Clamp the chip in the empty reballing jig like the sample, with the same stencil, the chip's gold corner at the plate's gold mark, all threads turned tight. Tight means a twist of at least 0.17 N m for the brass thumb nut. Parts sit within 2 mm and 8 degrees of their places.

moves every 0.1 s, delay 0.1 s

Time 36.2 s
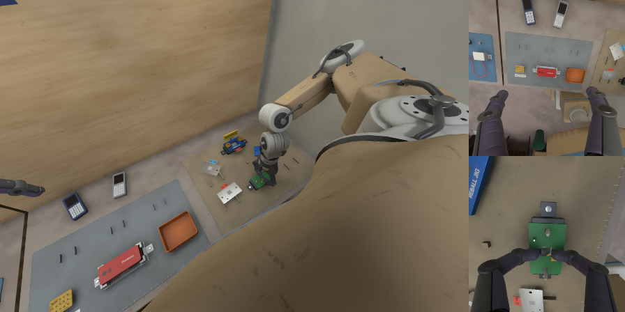C555 R532647325500600499555500417018t500480630i500515630e571547349 L408558262500600500575500567126t500575646i500426647e400487208 E458554

Ri500502500
hold
Rt500500501i500499500
Rt500503500i500498500
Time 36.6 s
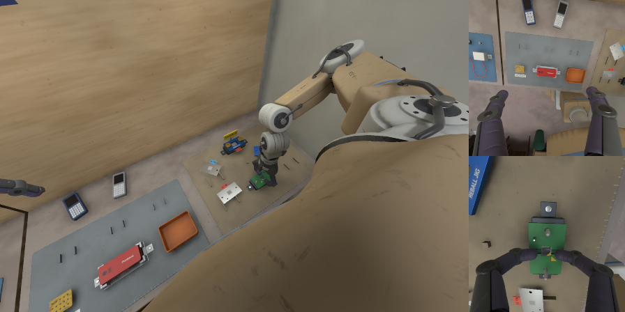C555 R532647325500600499555500417025t500478630i500519630e571547349 L408558262500600500575500567126t500575646i500426647e400487208 E458554

Rt500505499i500495498
Rt500505498i500494497
Rt500501500i500501500
R500495498t500499501i500503502
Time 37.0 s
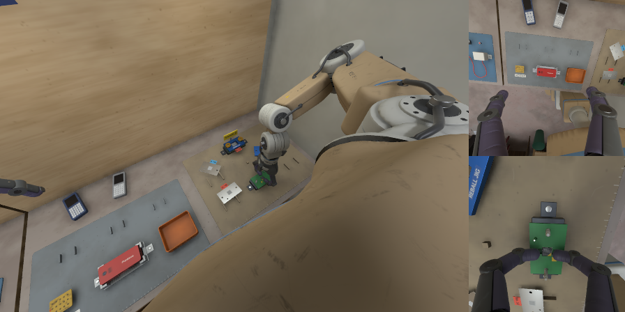C555 R532647325500600499555500417016t500482629i500515629e571547349 L408558262500600500575500567126t500575646i500426647e400487208 E458554

R500491498t500495501i500507502
R496486498500496499500t500488501i500513501
R491481497500490499500
R479484496499477499500
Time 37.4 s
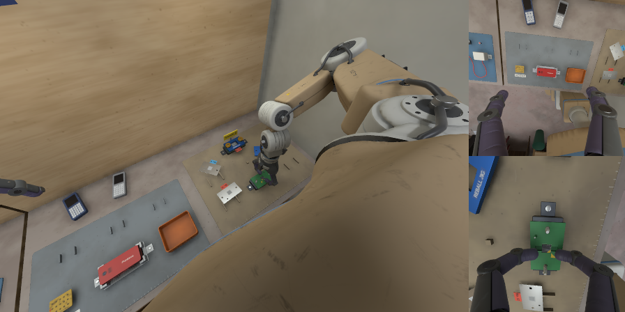C555 R531644324500600499557499418028t500477630i500522631e570546349 L408558261500600500575500567126t500575646i500426647e400487208 E458554

R467492494498462499500
R460497492497453499500t500499500e449496504
R456498492496449499500
R455498492496447500500
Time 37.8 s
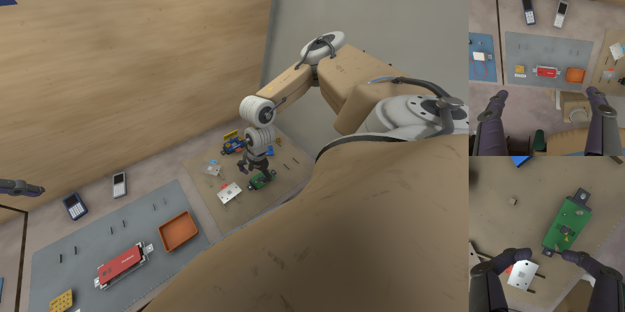C555 R516640322503600497594496466043t500470630i500529631e548543351 L408558262500600500575500567126t500575646i500426647e400487208 E458554

R455498491495448501500
R458499492495452502500
R463501493495456502500e462496489
R475507495497469502500
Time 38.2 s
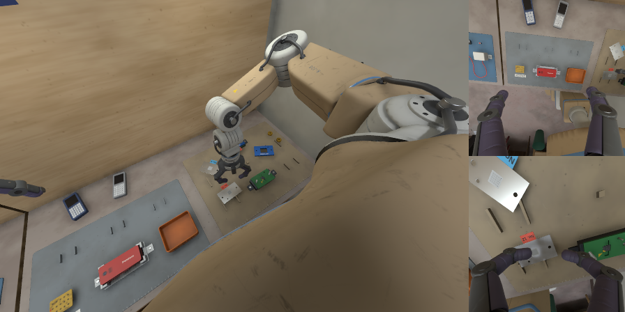C555 R498640319506600492592497540043t500470630i500529631e529542347 L408558261500600500575500567126t500575646i500426647e400487208 E458554

R487513497498483501500
R496513498499494501500
R500509499
R501505499
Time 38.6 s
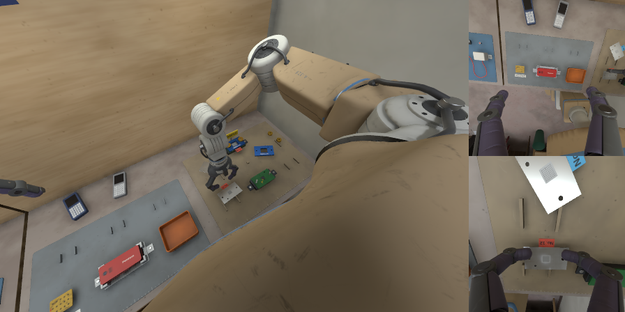C555 R492645318507599491580499560043t500470630i500530631e525545345 L408558261500600500575500567126t500575646i500426647e400487208 E458554

hold
hold
hold
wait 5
R502500499500499500500
